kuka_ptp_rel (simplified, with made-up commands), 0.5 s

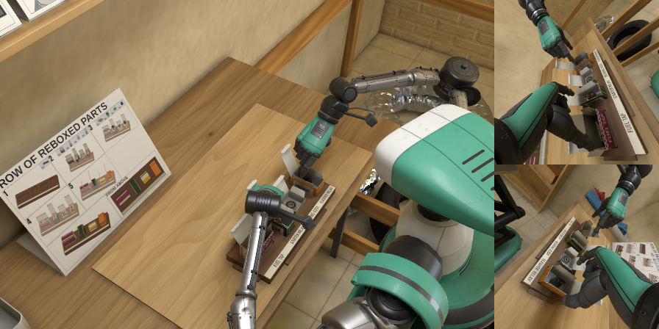R joints 122 71 -101 124 118 -60 -44, 415 -139 984, 16 0 -99, 0 100 0, 48, tips 15 4 124, 15 90 125, 6 44 74, -10 40 66, -21 39 60. L joints 102 65 -77 131 97 -62 -13, 412 93 993, 19 4 -98, -24 97 -1, 72, tips 15 12 123, 15 -105 124, 7 -44 74, -10 -40 66, -21 -39 60. Torso joints 198. Base. Camera 30 756 2009, 38 -57 -73, -83 -56 0

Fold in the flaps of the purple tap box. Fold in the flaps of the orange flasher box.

R: PTP_REL {A1 -0.44, A2 0.02, A3 -0.19, A4 0.71, A5 -1.03, A6 0.80, A7 0.51}
R: GRIP(47.8)
L: PTP_REL {A1 -2.62, A2 2.23, A3 1.97, A4 -3.80, A5 9.63, A6 -3.12, A7 -17.97}
